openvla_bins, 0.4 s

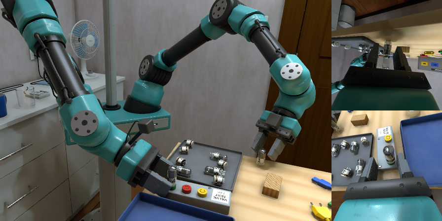R 5 152 558, 85 51 -11, -30 30 -90, 49. L 266 108 692, -53 84 -13, 62 28 -73, 38. Camera 1253, 4 -94 -34

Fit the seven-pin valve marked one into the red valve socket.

128 128 128 128 128 128 107 127 117 123 162 181 81 102
